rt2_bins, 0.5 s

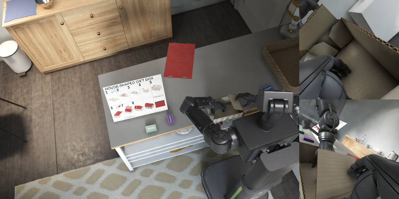R 409 -148 845, 17 45 -88, 75 52 41, 56, tips 13 5 105, 17 74 105, 3 74 105, -10 74 102, -23 74 92. L 436 -7 755, 1 0 -100, 7 100 0, 60, tips 12 -3 104, 18 -75 105, 4 -76 105, -11 -75 102, -23 -78 91. Base. Camera -323 552 2518, 51 -6 -86, -30 -95 -12

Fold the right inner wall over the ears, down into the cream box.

0 133 138 114 89 102 180 80 128 128 128 128 127 128 128 128 128 128 128 128 128 128 128 128 128 128 128 128 128 70 128 128 128 127 127 128 128 128 128 128 128 128 128 128 128 128 128 128
